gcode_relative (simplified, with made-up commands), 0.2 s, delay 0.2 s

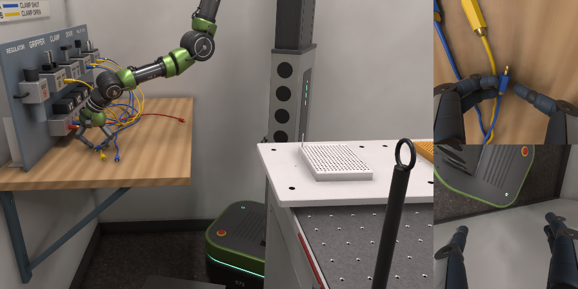R 5 -217 624, 37 16 -92, 78 48 40, 126, tips 0 -75 146, 12 74 147, -12 74 147. L 392 632 855, 0 0 -100, 87 49 0, 22, tips 0 20 129, 12 -20 131, -12 -19 131. Base. Camera -541 1504 1346, 43 -82 -37, -89 -46 -1

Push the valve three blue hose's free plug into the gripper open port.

T2 G91 G1 X0.1 Y1.0 Z14.5 A5.7 B3.2 C0.1 S22.2
